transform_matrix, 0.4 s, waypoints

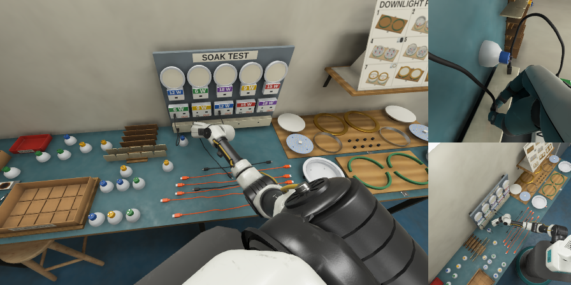R 621 -361 57, 73 -39 -56, 48 88 1, 0, tips 16 37 125, 16 59 126, 7 45 63, -10 43 56, -22 42 51. Base. Head -36 50. Camera 55 -50 717, 52 -38 -77, -59 -81 0
matrix: -0.492 0.477 0.728 0.621 0.273 0.879 -0.392 -0.361 -0.827 0.006 -0.562 0.057; gripper: 0.000; thumb: 0.016 0.037 0.125; index: 0.016 0.059 0.126; middle: 0.007 0.045 0.063; ring: -0.010 0.043 0.056; little: -0.022 0.042 0.051
base: 0.000 0.000 0.000
head: -0.629 0.868

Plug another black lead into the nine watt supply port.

matrix: -0.492 0.477 0.728 0.627 0.273 0.879 -0.392 -0.366 -0.827 0.005 -0.563 0.057; thumb: 0.016 0.048 0.121; index: 0.018 0.046 0.122; little: -0.021 0.042 0.052
